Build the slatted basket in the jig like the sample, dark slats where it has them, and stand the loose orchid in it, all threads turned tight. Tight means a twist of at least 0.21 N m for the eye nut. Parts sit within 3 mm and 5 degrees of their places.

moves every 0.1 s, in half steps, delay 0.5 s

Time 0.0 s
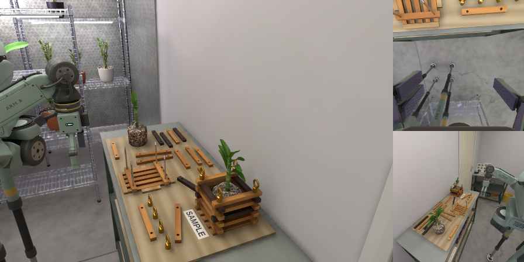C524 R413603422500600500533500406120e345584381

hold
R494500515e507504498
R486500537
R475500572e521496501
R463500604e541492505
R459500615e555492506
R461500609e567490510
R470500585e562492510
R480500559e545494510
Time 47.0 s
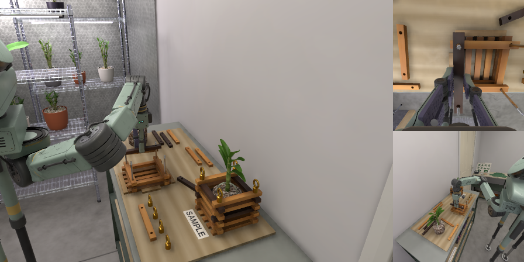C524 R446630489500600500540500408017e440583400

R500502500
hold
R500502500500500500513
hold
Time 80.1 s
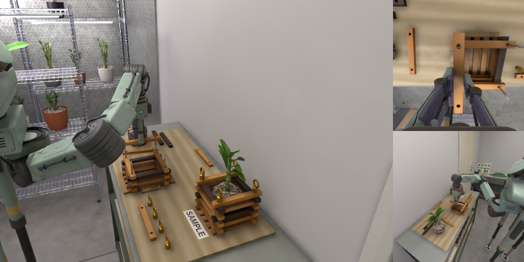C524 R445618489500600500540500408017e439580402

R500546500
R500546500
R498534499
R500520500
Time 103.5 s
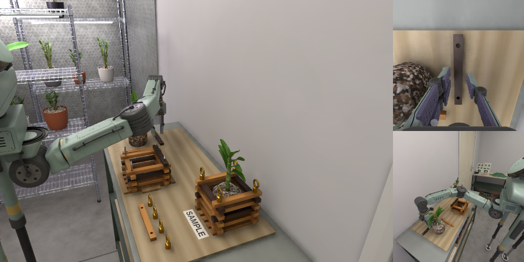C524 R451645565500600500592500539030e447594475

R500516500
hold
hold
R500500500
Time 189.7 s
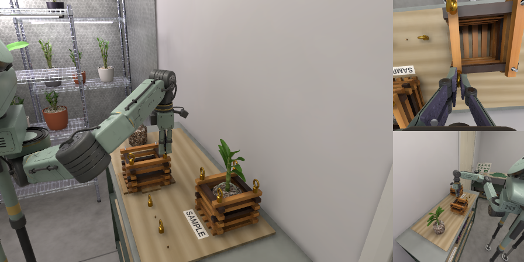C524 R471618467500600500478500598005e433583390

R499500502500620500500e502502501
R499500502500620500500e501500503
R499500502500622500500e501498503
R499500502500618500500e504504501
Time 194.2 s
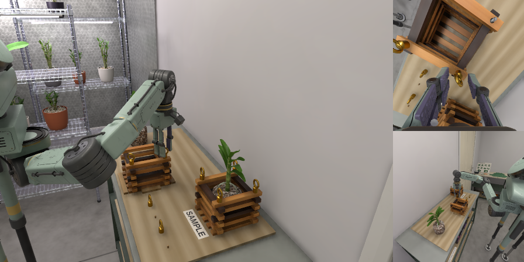C524 R471618467500600500560500580036e436588390

R500498500500600500500e485472501
R500498500500610500500e489482500
R500498500500610500500e497494501
R500498500500612500500e496492500
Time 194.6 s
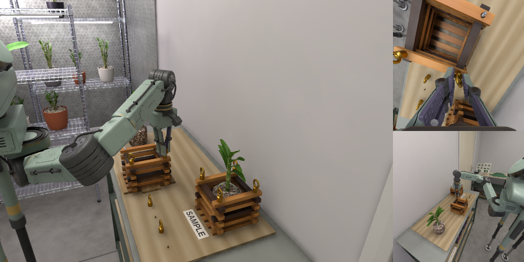C524 R471618467500600500576500565011e434585390

R500498500500610500500e502502501
R499498502500612500500e500500500
R499500502500612500500e502502501
R499500502500610500500e504504501
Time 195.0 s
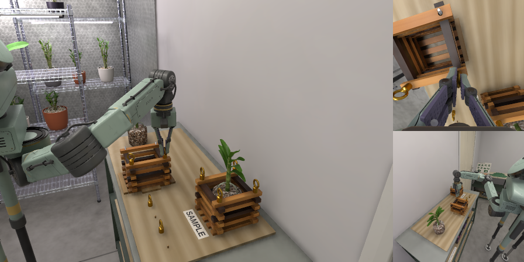C524 R471618467500600500600500504005e431579390

R500500500500610500500e500500500
R500500500500600500500e500502500
R499500502500586500500e502502501
R499500502500566500500
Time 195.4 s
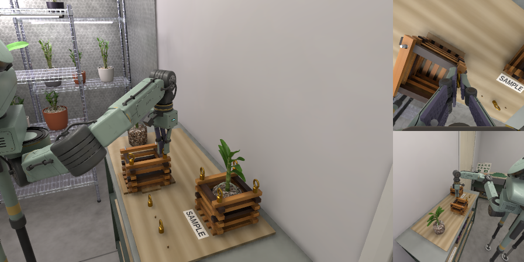C524 R471618467500600500573500432005e431579390

R501500503500552500500
R502500501500532500500
hold
hold
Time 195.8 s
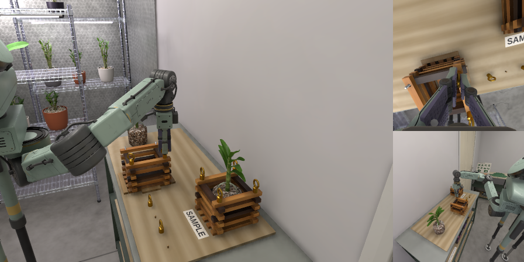C524 R471618467500600500507500400005e431579390

R501500503501502498516
hold
R502500501500502500500
hold
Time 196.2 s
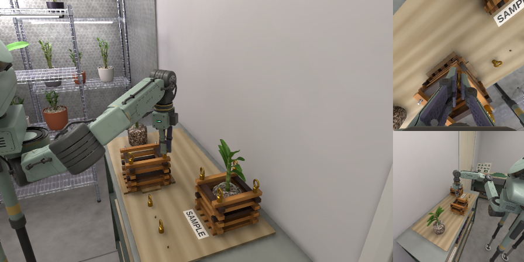C524 R471618467499600500472499404006e430578390

hold
hold
R500496500
R500478500
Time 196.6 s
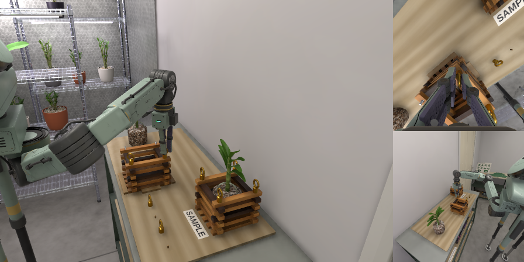C524 R471618468500600500471500404013e430578390

R499458497500498500500
R500440487500484500500
R502436471500466500500
R501456445500440500500e492516476
R503490424500422500500e491540456
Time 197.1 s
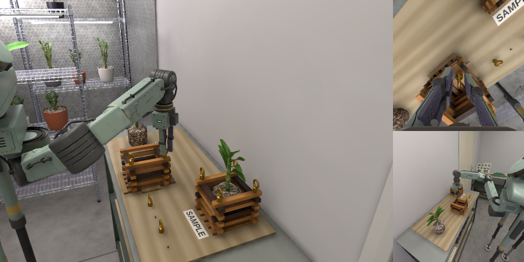C524 R472618467500600500470500405022e430578390

R505516412500412500500e484550445
R506530410498408499500e467538441
R505538412498406499500e453520444
R504544414497404501500e446512446
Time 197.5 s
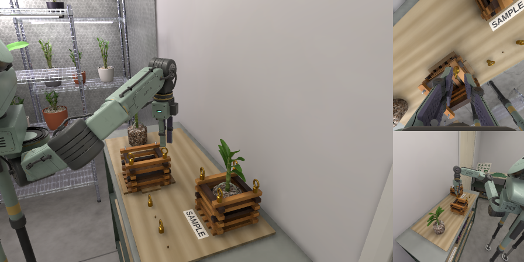C524 R472607465500600500481500402022e430576391

R504548416499404502500e444510449
R504550420500404500500e449520453
R503550422500408500500e452526456
R503554422498406499500e448518461
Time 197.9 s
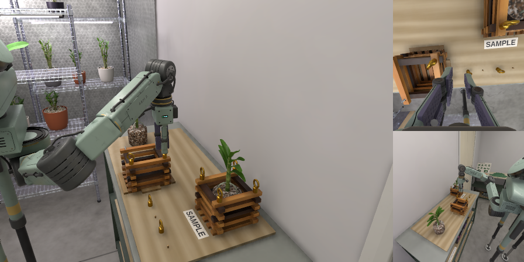C524 R472608448500600500539500408022e426584380

R503554422498406499500e451518465
R503558424500408500500e454520468
R505558429500424500500e463534469
R504554437500446500500e466526477
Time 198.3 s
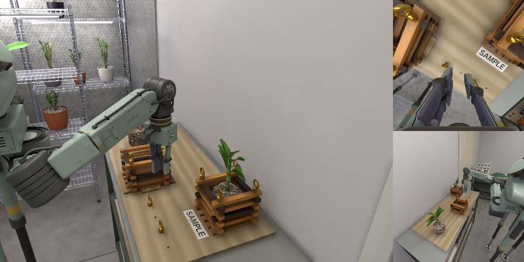C524 R473617431500600500587500452022e415587370

R502540460500470500500e473510486
R501522479e482490496
R500508494
hold
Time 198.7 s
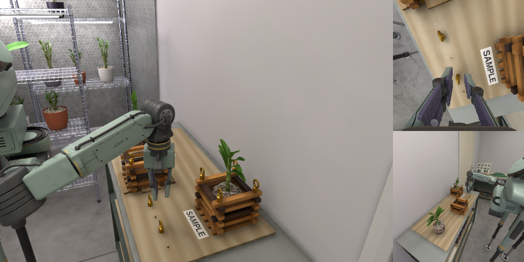C524 R474629415500600500599500515022e405592362

hold
hold
hold
hold
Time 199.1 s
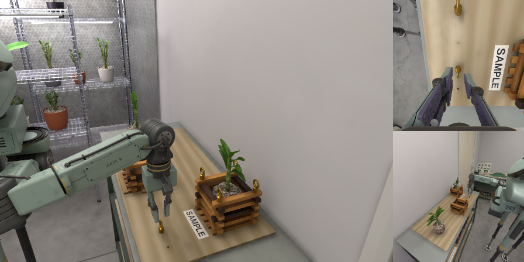C524 R474637406500600500592500540022e400595359

R499512502
R497524501
R498534499
R500534500
R500530500e499510497
R500520500
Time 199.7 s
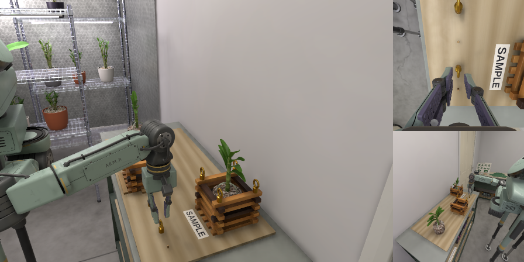C524 R474638406500600500592500539022e399594359

R500510500
hold
hold
hold
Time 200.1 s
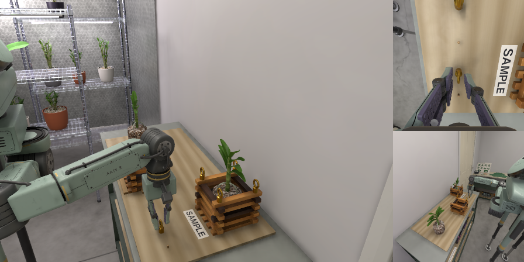C524 R474644406500600500592500539022e399598358

R500498500500500500478
hold
R500500500
hold
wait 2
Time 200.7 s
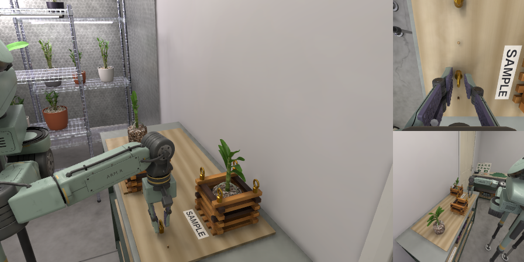C524 R474646406500600500592500539022e399598358

hold
hold
R500488500
R500466500
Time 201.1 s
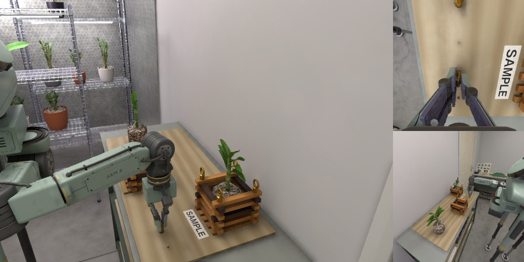C524 R474646406500600500592500539006e399598358

R493436512498486499500e503470510
R480408535498462499500e507460515
R467398560500440500500e514460520
R458402578502424501500e524468522
